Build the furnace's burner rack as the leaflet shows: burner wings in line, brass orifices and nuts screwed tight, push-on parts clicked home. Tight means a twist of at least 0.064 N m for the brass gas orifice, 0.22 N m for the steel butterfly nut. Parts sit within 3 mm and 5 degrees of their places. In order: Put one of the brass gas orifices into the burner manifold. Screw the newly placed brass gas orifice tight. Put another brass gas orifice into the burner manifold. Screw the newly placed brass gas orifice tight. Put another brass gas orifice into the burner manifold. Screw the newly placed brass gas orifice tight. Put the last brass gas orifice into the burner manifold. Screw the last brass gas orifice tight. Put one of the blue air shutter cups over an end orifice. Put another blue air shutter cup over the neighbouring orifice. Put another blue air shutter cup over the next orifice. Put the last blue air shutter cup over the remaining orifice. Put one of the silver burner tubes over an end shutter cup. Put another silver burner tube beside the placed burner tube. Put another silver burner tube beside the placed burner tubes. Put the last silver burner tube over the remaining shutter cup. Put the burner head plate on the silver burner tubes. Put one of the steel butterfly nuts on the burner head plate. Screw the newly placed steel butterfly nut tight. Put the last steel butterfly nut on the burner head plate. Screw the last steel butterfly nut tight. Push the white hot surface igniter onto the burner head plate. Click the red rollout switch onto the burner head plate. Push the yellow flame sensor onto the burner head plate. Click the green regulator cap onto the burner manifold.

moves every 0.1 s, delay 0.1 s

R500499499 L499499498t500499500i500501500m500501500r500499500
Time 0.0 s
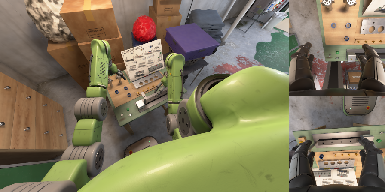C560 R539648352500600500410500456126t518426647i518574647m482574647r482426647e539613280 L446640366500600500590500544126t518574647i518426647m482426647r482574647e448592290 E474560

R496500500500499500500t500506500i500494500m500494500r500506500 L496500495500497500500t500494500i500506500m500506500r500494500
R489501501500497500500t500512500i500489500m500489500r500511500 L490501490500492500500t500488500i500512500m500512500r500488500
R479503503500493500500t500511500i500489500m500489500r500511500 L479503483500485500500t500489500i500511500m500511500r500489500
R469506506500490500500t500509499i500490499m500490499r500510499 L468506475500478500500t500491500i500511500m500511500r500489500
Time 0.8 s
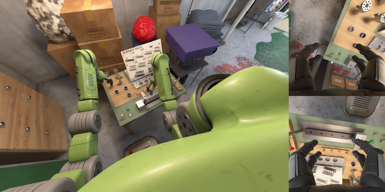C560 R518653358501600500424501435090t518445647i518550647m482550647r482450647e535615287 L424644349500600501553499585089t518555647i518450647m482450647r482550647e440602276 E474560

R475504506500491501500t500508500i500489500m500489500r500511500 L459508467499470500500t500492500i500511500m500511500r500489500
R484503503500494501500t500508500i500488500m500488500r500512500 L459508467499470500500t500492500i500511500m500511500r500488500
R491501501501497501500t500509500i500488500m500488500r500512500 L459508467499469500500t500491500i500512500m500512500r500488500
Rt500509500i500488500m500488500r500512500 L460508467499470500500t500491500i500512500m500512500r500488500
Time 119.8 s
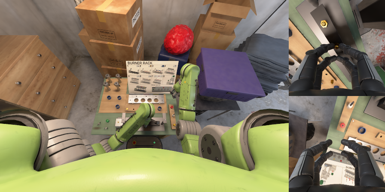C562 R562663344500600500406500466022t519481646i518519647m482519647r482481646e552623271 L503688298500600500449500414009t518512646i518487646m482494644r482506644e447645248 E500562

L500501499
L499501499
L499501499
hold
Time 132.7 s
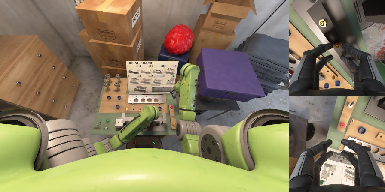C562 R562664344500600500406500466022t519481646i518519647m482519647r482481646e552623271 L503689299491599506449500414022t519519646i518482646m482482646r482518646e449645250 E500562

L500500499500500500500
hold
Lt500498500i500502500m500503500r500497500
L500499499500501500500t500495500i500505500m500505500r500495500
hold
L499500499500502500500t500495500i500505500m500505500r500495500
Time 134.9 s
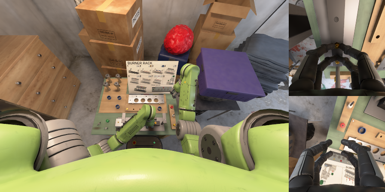C562 R562664344500600500406500466022t519481646i518519647m482519647r482481646e552623271 L511689295510599497528500596009t519512646i518488646m482495644r482505644e447642248 E500562

L495499493500557500500e503500502
L493499494500557500500
L492499495500557500500
L492499497500557500500i500521490
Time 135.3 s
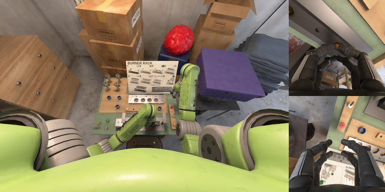C562 R562664344500600500406500466022t519481646i518519647m482519647r482481646e552623271 L509689292504599491591500541009t519512646i518488646m482495644r482505644e448641249 E500562

L492499499500557500500t500485493m500514493r500486493
L492499500500557500500
L492499502500557500500
L493499503500557500500
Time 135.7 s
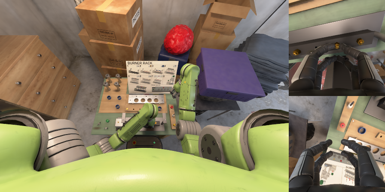C562 R562663344500600500406500466022t519481646i518519647m482519647r482481646e552623271 L505689292495599490591500458009t519512646i518488646m482495644r482505644e449638250 E500562

L494499504500553500500
L497499503500533500500
L499499500501512500500
L499499499
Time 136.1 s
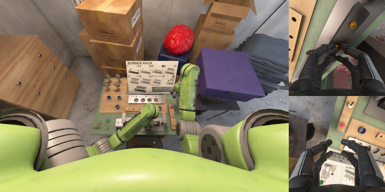C562 R562664344500600500406500466022t519481646i518519647m482519647r482481646e552623271 L503689294490599495549500413009t519512646i518488646m482495644r482505644e449636250 E500562

L499499499500500499500
hold
hold
L500498499500499500500t500489495i500516493m500510495r500490495
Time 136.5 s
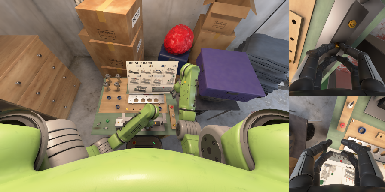C562 R562664344500600500406500466022t519481646i518519647m482519647r482481646e552623271 L503689294491599495549500413009t519512646i518488646m482495644r482505644e449636250 E500562

L500497498500494500500t500496499i500505498m500504499r500496499
L501496496500476500500t500501500i500499500m500499500r500501500
L504495495500456500500t500501500m500499500r500501500
L506496495501447500500t500502499i500499499m500498499r500502499
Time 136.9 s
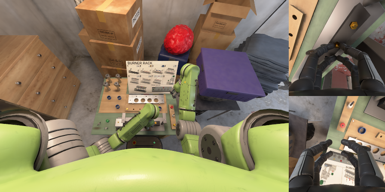C562 R562663344500600500406500466022t519481646i518519647m482519647r482481646e552623271 L504688293492599492569500428012t519514647i518486647m482493645r482507645e449637250 E500562

L506499496500446500500t500502500i500498500m500498500r500502500
L506500497500446500500t500504500i500495500m500494500r500506500
L507500499500446500500m500492501r500508501
L507500500500446500500m500492502r500508502
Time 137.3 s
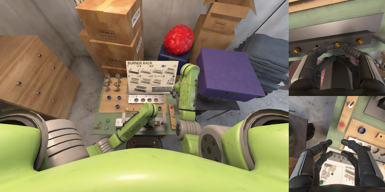C562 R562664344500600500406500466022t519481646i518519647m482519647r482481646e552623271 L507688292500599490600500502018t519517646i518484646m482489644r482511644e449640250 E500562

L506499502500446500500
L506499503500446500500m500497501
L505500504500446500500m500498501r500502501
L504500505500446500500
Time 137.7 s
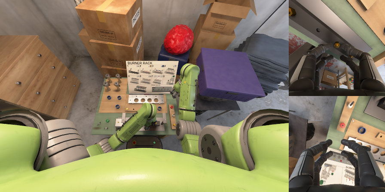C562 R562663344500600500406500466022t519481646i518519647m482519647r482481646e552623271 L510688293508599493567500574021t519518646i518482646m482483646r482517646e448642249 E500562

L502499506500446500500
L501499507501446500500
L499500506501445500500
L498500506500446500500
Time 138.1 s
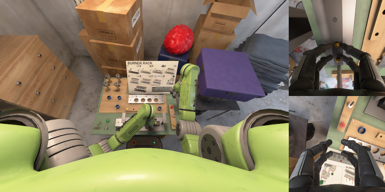C562 R562664344500600500406500466022t519481646i518519647m482519647r482481646e552623271 L511688297510599501491500600021t519518646i518482646m482482647r482518647e447644248 E500562

L497499506500446500500
L495499505500446500500
L494500503500446500500
L493500503500446500500
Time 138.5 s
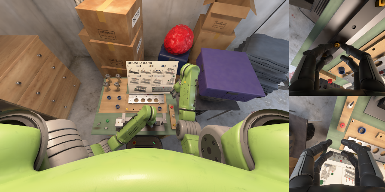C562 R562664344500600500406500466022t519481646i518519647m482519647r482481646e552623271 L509688300506599508420500561021t519518646i518482646m482482647r482518647e447644248 E500562

L493500502500450500500
L495502500500466500500
L498504499501484500500
L499503499501495500500
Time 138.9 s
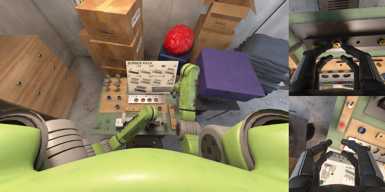C562 R562664344500600500406500466022t519481646i518519647m482519647r482481646e552623271 L507688301500599510400500503021t519518646i518482646m482482647r482518647e447644249 E500562

L499500499500499500500
hold
hold
L500500499500501500500t500498500i500502500m500503500r500497500
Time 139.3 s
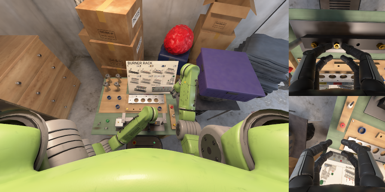C562 R562663344500600500406500466022t519481646i518519647m482519647r482481646e552623271 L507689301500599510400500501021t519518646i518482646m482482647r482518647e447644249 E500562

Lt500496500i500504500m500505500r500495500
L500500499500502500500t500496500i500504500m500505500r500495500
L501500499500507500500t500496500i500505500m500505500r500495500
L503499499500524500500t500496500i500505500m500504500r500496500
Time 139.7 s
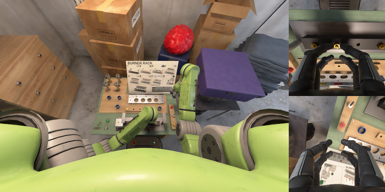C562 R562664344500600500406500466022t519481646i518519647m482519647r482481646e552623271 L507689301500599510400500504014t519514646i518485646m482486647r482514647e447644249 E500562

L505499498500542500500t500499499i500501499m500502499r500498499
L505500497500549500500t500490496i500514494m500514494r500486494
L505500495500551499500t500482491i500526486m500524486r500476486
L505500494500552499500t500481490i500529484m500525485r500476485
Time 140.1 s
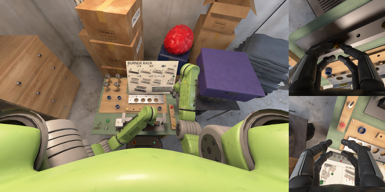C562 R562664344500600500406500466022t519481646i518519647m482519647r482481646e552623271 L509689300506599508421500561010t519512646i518486646m482494644r482506644e447644248 E500562

L504500493500551500500i500528486m500521488r500479488
L502499493500551500500t499482491i500526487m500520489r500480489
L501499492500552500500
L500499492500551500500t500483492
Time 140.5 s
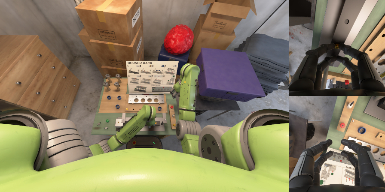C562 R562663344500600500406500466022t519481646i518519647m482519647r482481646e552623271 L511689297510599501487500599008t518511646i518487646m482495643r482505643e447643248 E500562

L498499492500551500500m500519490r500481490
L497500492500551500500i500525487
L496500493500551500500e502500502
L494500494500552500500i500524488e503500502
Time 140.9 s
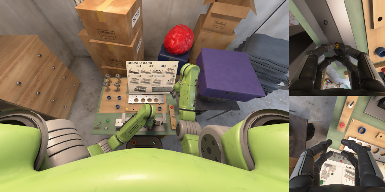C562 R562663344500600500406500466022t519481646i518519647m482519647r482481646e552623271 L510689294508599494560500580008t519512646i518488646m482495644r482505644e448642249 E500562

L494500495500552500500
L493500496500551500500t500484492m500518490r500482490
L493500497500549500500
L494500499500541500500
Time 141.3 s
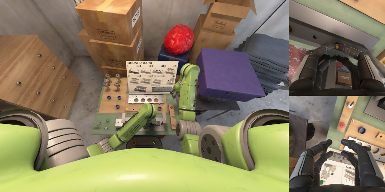C562 R562663344500600500406500466022t519481646i518519647m482519647r482481646e552623271 L508689292501599490599500514009t519512646i518488646m482495644r482505644e449641250 E500562

L495500499500532500500
L496500500500525500500
L497500500500519500500
L498500500500511500500
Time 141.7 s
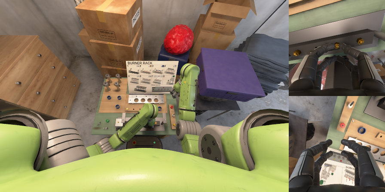C562 R562663344500600500406500466022t519481646i518519647m482519647r482481646e552623271 L506689292497599490595500469009t520512646i518487646m482495644r482505644e449639250 E500562

L499500499
hold
hold
Lt499492497i500513495m500509496r500491496
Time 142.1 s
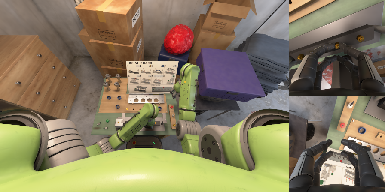C562 R562663344500600500406500466022t519481646i518519647m482519647r482481646e552623271 L505689292496599490593500463012t520513646i518486647m482494644r482506644e449639250 E500562

Lt499500500i500501500m500501500r500499500
Lt500501500i500499500m500499500r500501500
Lt500501500i500499500m500499500r500501500
Lt500502499i500499499m500498499r500502499
Lt500502500i500498500m500498500r500502500
Lt499505500i500495500m500492501r500508501
Li500496500m500491502r500509502
Lt499502500i500498500m500492502r500508502
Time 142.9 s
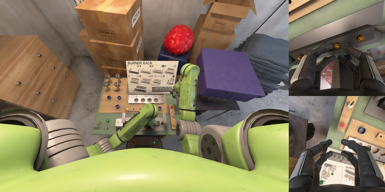C562 R562663344500600500406500466022t519481646i518519647m482519647r482481646e552623271 L505689292496599490593500463022t519519646i518481646m482486645r482513645e449639250 E500562

Lr500505501
L500495499m500497501r500503501
L500486499
L497478501501493500500
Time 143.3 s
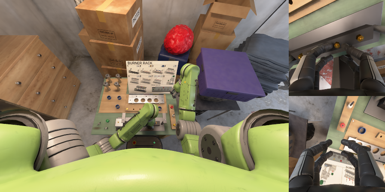C562 R562663344500600500406500466022t519481646i518519647m482519647r482481646e552623271 L505687292496599490593500463022t519519646i518481646m482482647r482518646e449638250 E500562

L492471505501479502500
L487475509501466503500
L484488512502457504500
L483499513503452504500
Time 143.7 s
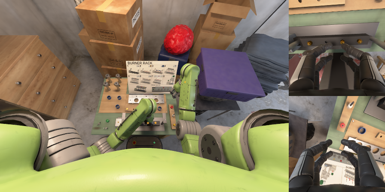C562 R562663344500600500406500466022t519481646i518519647m482519647r482481646e552623271 L500677296497600491599504509022t519519646i518481646m482481647r482519647e449636250 E500562

L482503513503451504500
L482504513502451504500
L482505513502451504500
L483505513503451504500
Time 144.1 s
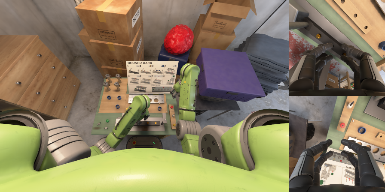C562 R562663344500600500406500466022t519481646i518519647m482519647r482481646e552623271 L493679302498600492566507575022t519519646i518481646m482481647r482519647e449639249 E500562

L483505514503451504500
L482505514502450503500
L482504513502450503500
L482504513503451503500
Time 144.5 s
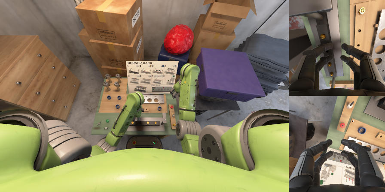C562 R562663344500600500406500466022t519481646i518519647m482519647r482481646e552623271 L485681309498600494496506600022t519519646i518481646m482481647r482519647e449642249 E500562

L482505513503451503500
L482505513502451502500
L483504513502451502500
L483504513502451502500
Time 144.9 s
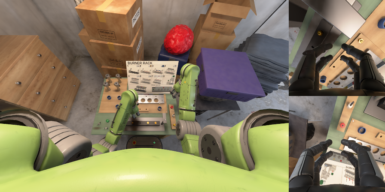C562 R562663344500600500406500466022t519481646i518519647m482519647r482481646e552623271 L477683315499600496429502570022t519519646i518481646m482481647r482519647e450645250 E500562

L483505513502451502500
L482505513502451502500
L482504513502451501500
L483504513502450501500
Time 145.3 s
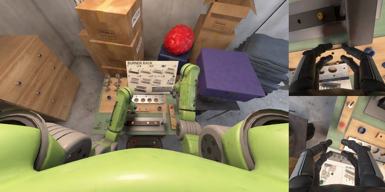C562 R562663344500600500406500466022t519481646i518519647m482519647r482481646e552623271 L470686321499600498400499502022t519519646i518481646m482481647r482519647e451646252 E500562

L483504513501450501500
L483504513502452500500
L483504512502454500500
L486503510501461500500
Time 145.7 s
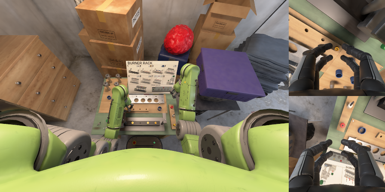C562 R562663344500600500406500466022t519481646i518519647m482519647r482481646e552623271 L462688328500600499424500435022t519519646i518481646m482481647r482519647e451646255 E500562

L490502507501472500500
L494500504501483501500e500497503
L497500502501490501500e500497502
L498500500501495500500
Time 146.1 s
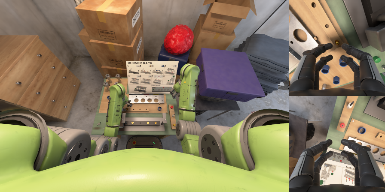C562 R562664344500600500406500466022t519481646i518519647m482519647r482481646e552623271 L459689330500600500448500415022t519519646i518481646m482481647r482519647e451646256 E500562

L499500499
L500499499500500500500
hold
hold
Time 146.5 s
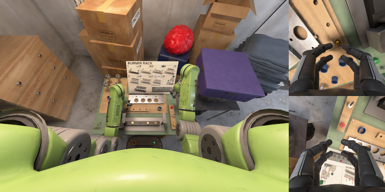C562 R562664344500600500406500466022t519481646i518519647m482519647r482481646e552623271 L459689330500600500449500414022t519519646i518481646m482481647r482519647e451646256 E500562

hold
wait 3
L500506498
L501511497
L501513497
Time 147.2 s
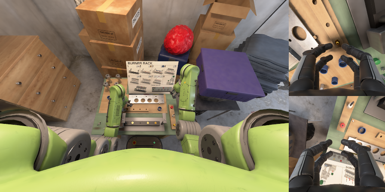C562 R562664344500600500406500466022t519481646i518519647m482519647r482481646e552623271 L459692330500600500449500414022t519519646i518481646m482481647r482519647e451646255 E500562

L500511498
L500508499
L500505499
hold
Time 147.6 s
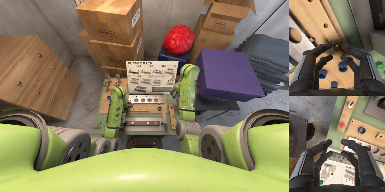C562 R562664344500600500406500466022t519481646i518519647m482519647r482481646e552623271 L459696330500600500449500414022t519519646i518481646m482481647r482519647e451646254 E500562

L499500499
hold
hold
Lt500498500i500502500m500503500r500497500
Lt500496500i500504500m500505500r500495500
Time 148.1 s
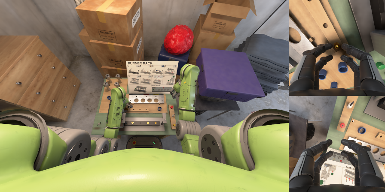C562 R562664344500600500406500466022t519481646i518519647m482519647r482481646e552623271 L459696330500600500449500414021t519518646i518481646m482482647r482518647e451646254 E500562

Li500504500m500505500r500495500
Lt500496500i500504500m500505500r500495500
Lt500496500i500504500m500505500r500495500
Li500504500
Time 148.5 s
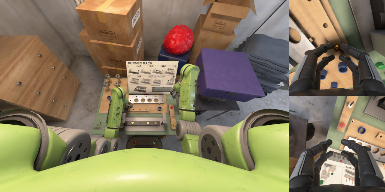C562 R562664344500600500406500466022t519481646i518519647m482519647r482481646e552623271 L459696330500600500449500414012t519514646i518486647m482488647r482512647e451646254 E500562

Lt500497499i500506498m500506498r500494498
Lt500488495i500519491m500518491r500482491
L500498499t500480489i500529483m500527483r500473483
L501491499t500482491i500525487m500521488r500479488
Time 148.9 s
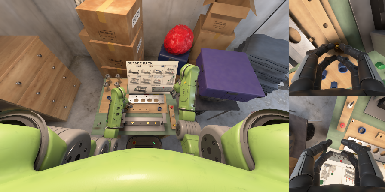C562 R562664344500600500406500466022t519481646i518519647m482519647r482481646e552623271 L459696329500600500449500414008t519512646i518488646m482495644r482505644e451646254 E500562

L504482499500499500500i500524488m500520489r500480489
L517476498500496500500t500483492m500519490r500481490
L532474498500492500500
L544479496500489500500
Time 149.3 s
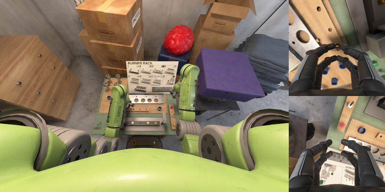C562 R562664344500600500406500466022t519481646i518519647m482519647r482481646e552623271 L467686329500600501455500411008t519512646i518488646m482495644r482505644e452646256 E500562

L550486493499487500500
L548489482499485499500
L539490470500484499500t500484493i500523489
L522491458500484499500
